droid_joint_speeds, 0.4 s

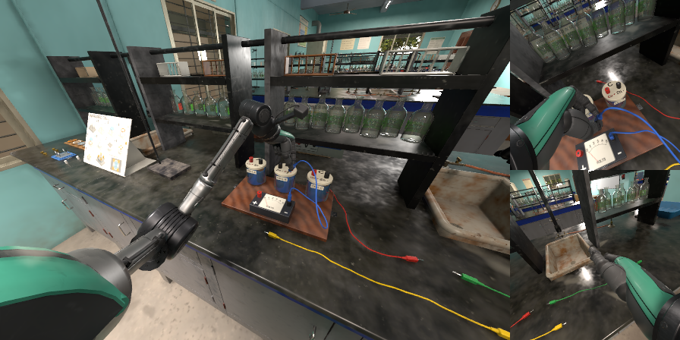R joints 7 33 62 118 60 -99 36, 366 -526 232, 50 51 -70, 71 -70 0, 0, tips 64 96 80, 23 80 105, 4 84 111, -14 78 105, -31 69 91. L joints 55 23 -21 96 41 -94 33, 590 137 206, -2 -31 -95, -100 3 1, 0, tips 15 -37 124, 16 -58 125, 7 -45 63, -10 -43 56, -22 -41 51. Torso joints 288. Base. Head 25 28. Camera 119 38 485, 76 37 -53, 42 -91 -3

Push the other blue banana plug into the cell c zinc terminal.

[0.00, 0.00, 0.00, 0.00, 0.00, 0.00, 0.00, 1.00, 0.000, 0.000, 0.000, 0.000, 0.000, 0.000, 0.000, 0.000, 0.000, 0.000, 0.000, 0.000, 0.000, 0.000, 0.000, 0.38, -0.41, -0.01, -0.95, 0.18, 0.56, -0.02, 0.99, 0.002, -0.003, -0.003, 0.002, 0.003, 0.000, 0.000, 0.000, 0.000, 0.000, 0.000, 0.000, 0.000, 0.000, 0.000, -0.002, 0.000, 0.000, 0.000, 0.00, 0.00]
